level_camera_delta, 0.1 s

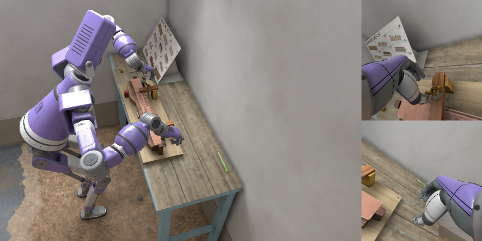R 36 1134 947, 0 100 0, 95 -1 32, 44, tips 15 17 124, 24 76 125, 6 76 125, -10 40 66. L -114 1188 1481, 0 100 0, -59 0 -81, 44, tips 15 -17 124, 24 -76 125, 6 -77 125, -10 -40 66. Base. Camera 2107, 5 72 70, 100 -7 0

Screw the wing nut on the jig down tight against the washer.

R500500500500500500501t500500500i500500500m500500500r500500499 L514500515500500500499t500500500i500500500m500499500r500500500
